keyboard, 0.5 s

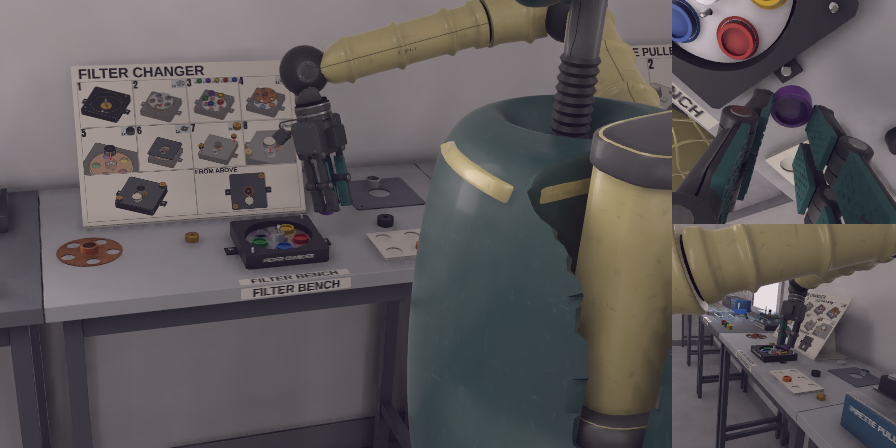R 19 629 1507, 24 95 -17, 59 0 81, 27. Base. Camera 717, 2 41 91, 100 -4 0

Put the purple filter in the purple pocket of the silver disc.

> a99 f13 s8 x5
